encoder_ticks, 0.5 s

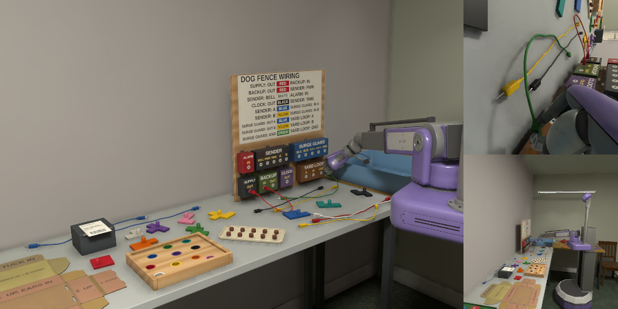R joints 46 79 243 49 -69 -158, 690 -471 60, 66 -32 -68, 23 95 -22, 0, tips 14 41 122, 16 64 123, 7 33 71, -8 29 65, -18 31 58. Torso joints 686. Base. Camera -271 1321 626, 64 -73 -22, -75 -66 -3
2574,2950,243,2601,1259,256,0,14,41,122,16,64,123,7,33,71,-8,29,65,-18,31,58,686,0,0,2048

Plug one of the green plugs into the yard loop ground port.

2569,2952,258,2601,1252,254,0,15,48,119,17,58,121,7,33,72,-8,30,64,-17,31,59,686,0,0,2048
